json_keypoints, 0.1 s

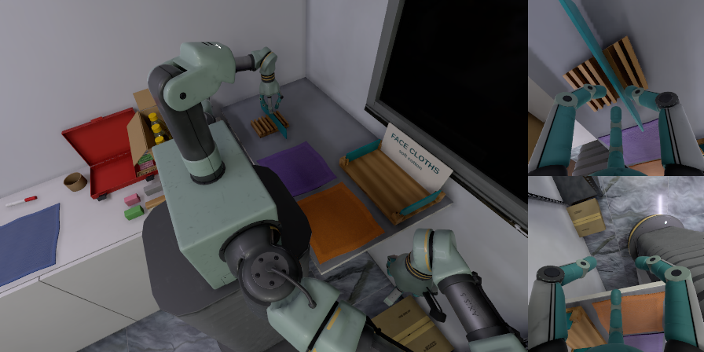R 350 -289 108, 0 0 -100, -71 71 1, 63, tips 0 -40 147, 34 20 147, -34 20 147. L 420 594 102, 0 0 -100, 100 1 0, 32, tips 0 24 147, 21 -12 146, -21 -12 146. Base. Camera 20 -358 851, 19 61 -77, 90 -43 -12
{"right": {"points": [350.3, -289.3, 227.8, 379.2, -318.5, 107.6, 320.3, -259.4, 108.0], "thumb": [0.0, -40.0, 146.5], "index": [34.2, 19.9, 146.8], "middle": [-34.3, 19.9, 146.8]}, "left": {"points": [419.9, 594.1, 222.0, 446.4, 594.2, 102.1, 394.3, 593.7, 101.9], "thumb": [0.0, 23.8, 146.7], "index": [21.1, -12.4, 146.4], "middle": [-20.7, -11.9, 146.1]}, "base": [0.0, 0.0, 0.000]}

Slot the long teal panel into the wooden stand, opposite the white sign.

{"right": {"points": [350.8, -289.6, 227.8, 379.9, -318.8, 107.6, 320.7, -259.4, 108.1], "thumb": [0.0, -40.4, 145.8], "index": [34.1, 20.3, 146.6], "middle": [-34.2, 20.3, 146.5]}, "left": {"points": [417.4, 599.5, 222.2, 443.7, 598.8, 102.3, 391.6, 599.6, 102.1], "thumb": [0.0, 23.7, 146.7], "index": [21.4, -12.7, 147.1], "middle": [-20.6, -12.6, 146.8]}}
